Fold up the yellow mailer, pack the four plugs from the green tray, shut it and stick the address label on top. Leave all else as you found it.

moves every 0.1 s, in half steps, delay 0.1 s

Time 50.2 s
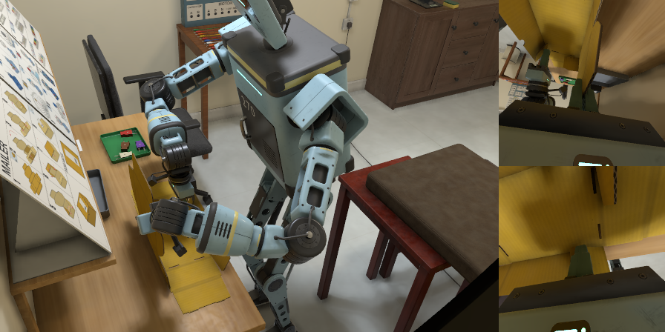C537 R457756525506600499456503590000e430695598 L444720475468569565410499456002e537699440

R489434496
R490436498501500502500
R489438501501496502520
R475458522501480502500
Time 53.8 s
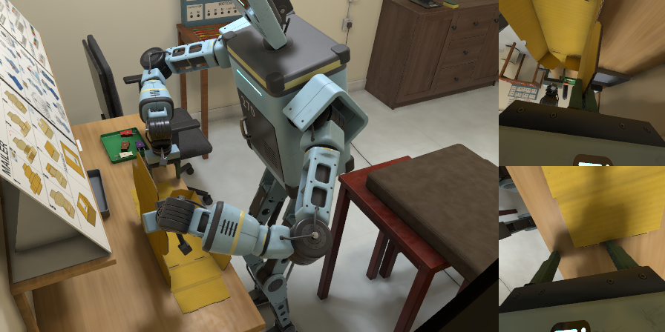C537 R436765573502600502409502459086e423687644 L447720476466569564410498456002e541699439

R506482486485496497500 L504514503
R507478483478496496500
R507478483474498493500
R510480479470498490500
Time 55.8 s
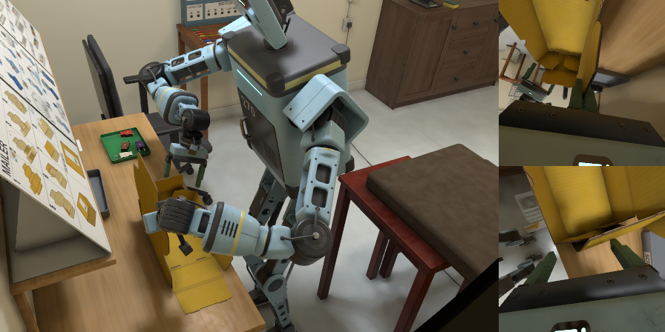C537 R455744540478591463411466468101e424694627 L448720476467569564410498456002e541699439

R517502471528502524500
R514502475528502520503
R508500485519500511500
hold
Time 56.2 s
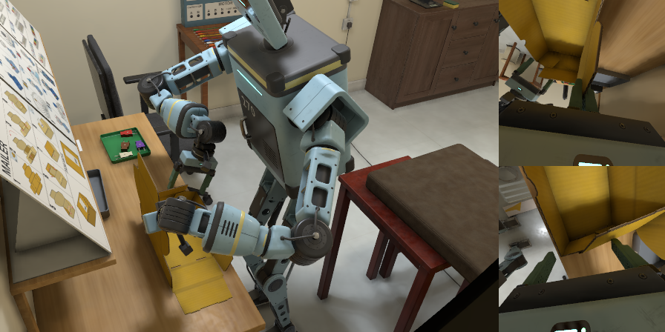C537 R459744534463591481417459462104e427693604 L448720476467569564410498456002e541699439

hold
hold
hold
hold
R483502484500500500494 L503514505
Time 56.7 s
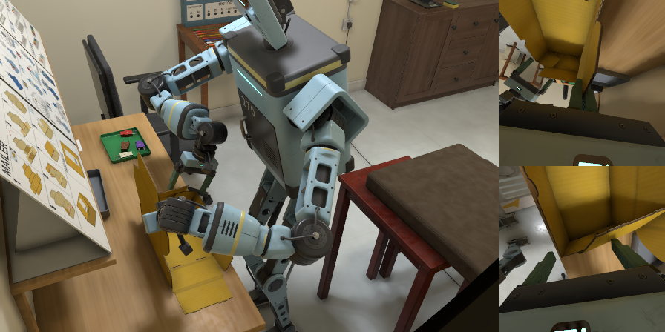C537 R459744534463591482417459461104e428693601 L448720476467569564410498456002e541699439

R468502472500500500492 L504514507
R463504467 L504514507
R466508468502500499497
R481518467501500497500
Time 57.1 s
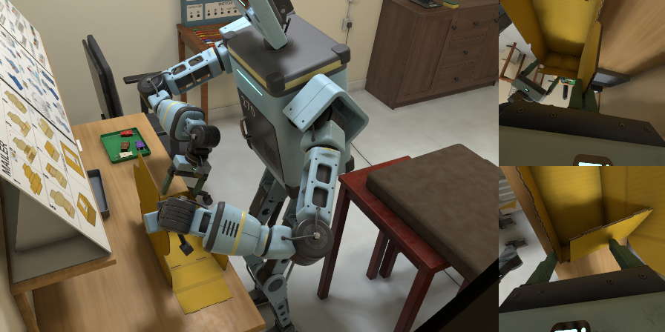C537 R452744529463591483417459461093e428692601 L448720476467569564410498456002e541699439

R498526465502500495493
R511526465504500489500
R514526466504500487484
R514526479508500480500
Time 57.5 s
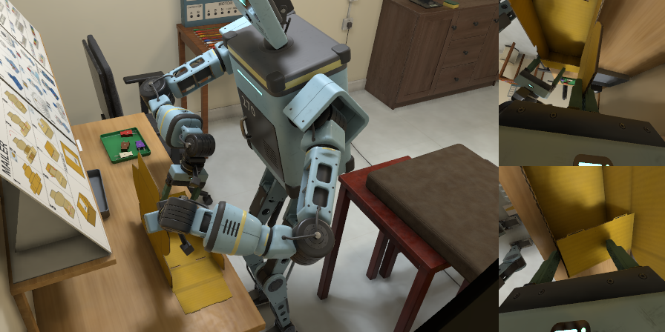C537 R453749523469594486415466460081e430693596 L448720476466569564411497455003e542699439

R509524491511502472482
R506528504512502467500e501510506
R501530511511502470486
R505534518513502469500 L505514511
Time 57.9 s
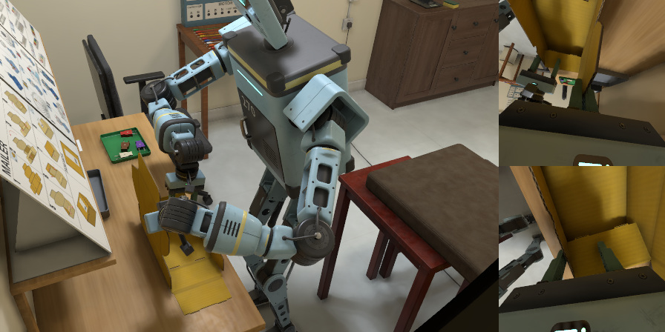C537 R456753522490599495410489457052e431695595 L448720476465569563411497455003e542699439

R505536522514502470496 L510514511
R506530529514500475500 L511514508
R504524534514502479497 L513514507
R499514534512502485500
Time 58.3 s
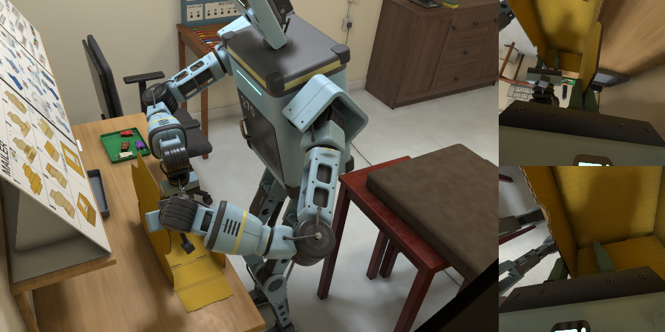C537 R458759528510599506410512458040e432699598 L449720477466569563411497455003e542699439

R495506534510500488500
R494500532510500488500
R497496529511500486494
R503492523511502478500
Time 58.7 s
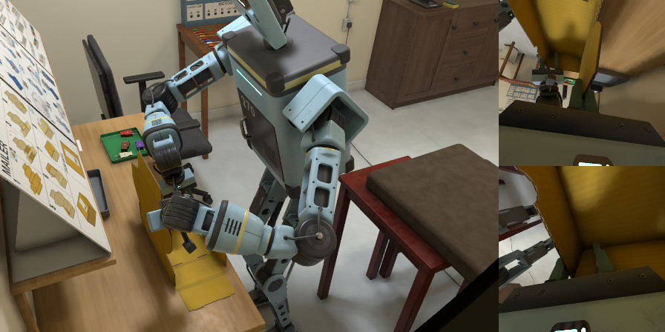C537 R458759534520597513412524459035e431701602 L449720477466569564411498454003e543699439

R504490521513502473500
R501500515512502480500
R498514510508504489513
R497524508504504495500
